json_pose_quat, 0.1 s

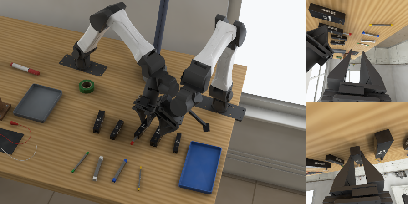R 276 80 30, 56 -6 -83, 10 99 0, 21. L 379 187 147, 20 -63 -75, 98 18 12, 27. Camera 1437 558 1444, -65 -25 -72, -38 92 2
{"right": {"position": [0.276, 0.080, 0.030], "rotation": [0.294, 0.049, 0.954, -0.016], "gripper": 0.021}, "left": {"position": [0.379, 0.187, 0.147], "rotation": [0.301, 0.616, 0.705, -0.181], "gripper": 0.027}}

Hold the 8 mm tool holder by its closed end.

{"right": {"position": [0.273, 0.075, 0.016], "rotation": [0.291, 0.057, 0.955, -0.024], "gripper": 0.011}}
